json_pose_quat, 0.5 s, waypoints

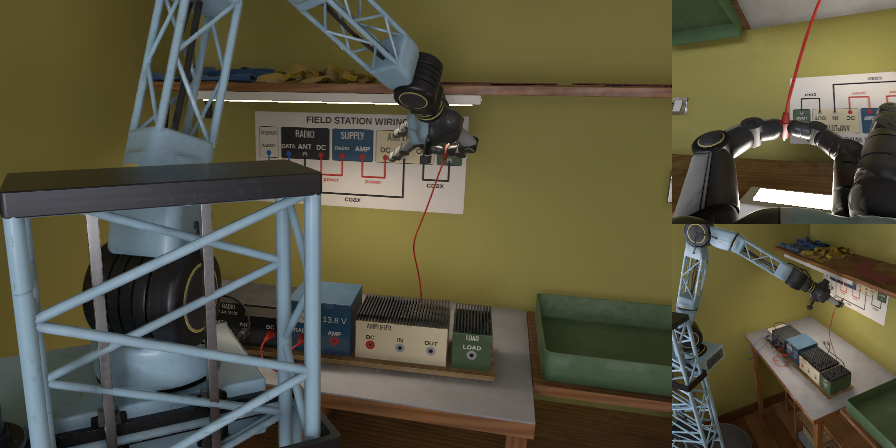R 421 -698 472, 53 -63 -56, 78 62 3, 4, tips 0 -13 158, 30 121 161, 0 14 162, -30 124 157. Base. Camera -719 98 636, 88 -40 -24, -41 -91 1
{"arm": {"position": [0.421, -0.698, 0.472], "rotation": [0.428, 0.390, 0.793, -0.189], "gripper": 0.004, "thumb": [0.000, -0.013, 0.158], "index": [0.030, 0.121, 0.161], "middle": [0.000, 0.014, 0.162], "ring": [-0.030, 0.124, 0.157]}, "base": [0.000, 0.000, 0.000]}

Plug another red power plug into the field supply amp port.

{"arm": {"position": [0.398, -0.688, 0.544], "rotation": [0.418, 0.332, 0.833, -0.146], "gripper": 0.000, "thumb": [0.000, 0.003, 0.145], "middle": [0.000, -0.009, 0.148], "ring": [-0.030, 0.126, 0.156]}}
